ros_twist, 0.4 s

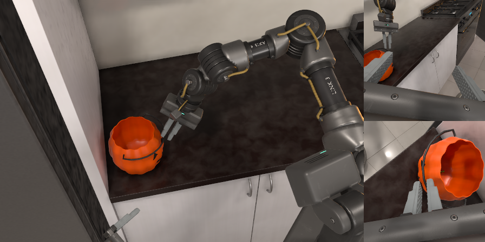R 588 -208 157, 31 42 -85, 86 25 44, 11. L 392 106 271, -4 -96 -29, -89 16 -42, 110. Camera 52 378 1160, 40 -50 -77, -82 -57 -7

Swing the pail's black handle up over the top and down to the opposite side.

right_twist: {linear: {x: -0.048, y: -0.064, z: 0.154}, angular: {x: 0.00, y: -0.01, z: 0.00}}
right_gripper: {position: 0.059}
left_twist: {linear: {x: 0.000, y: 0.000, z: 0.000}, angular: {x: 0.00, y: 0.00, z: 0.00}}
left_gripper: {position: 0.110}
